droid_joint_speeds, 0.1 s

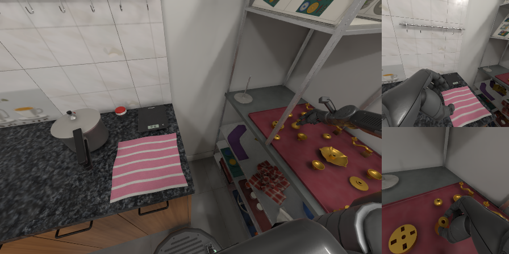R joints 94 87 -124 58 132 -21 10, 412 -741 50, 38 28 -88, 59 -81 0, 7, tips 15 31 124, 16 61 126, 6 44 69, -10 40 61, -20 39 55. L joints 81 114 -57 125 140 -51 13, 301 317 365, 8 -70 -71, -98 10 -20, 40, tips 15 -20 124, 21 -74 125, 4 -74 125, -12 -75 122, -27 -77 109. Torso joints 323. Base. Head -18 45. Camera 76 -26 565, 66 -22 -72, -31 -95 1

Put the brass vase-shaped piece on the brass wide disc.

[0.01, 0.00, 0.01, 0.00, -0.03, -0.01, 0.02, 1.00, 0.000, 0.000, 0.000, 0.000, 0.000, 0.000, 0.000, 0.000, 0.000, 0.000, 0.000, 0.000, -0.002, 0.000, -0.012, 0.00, 0.00, 0.00, 0.00, 0.00, 0.00, 0.00, 0.59, 0.000, 0.000, 0.000, 0.000, 0.000, 0.000, 0.000, 0.000, 0.000, 0.000, 0.000, 0.000, 0.000, 0.000, 0.000, 0.000, 0.000, 0.000, 0.00, 0.00, 0.00]
